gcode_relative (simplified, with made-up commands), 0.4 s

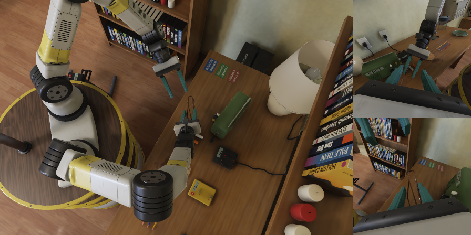R 599 -31 102, 37 74 -56, 92 -22 32, 39. L 558 35 225, 19 -80 -57, -95 0 -31, 57. Camera 394 -401 1188, 12 32 -94, 96 -29 2

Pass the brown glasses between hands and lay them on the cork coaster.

T1 G91 G1 X0.4 Y-72.5 Z37.9 A-0.1 B0.3 C8.5 S36.9
T2 G91 G1 X16.6 Y-68.6 Z-13.7
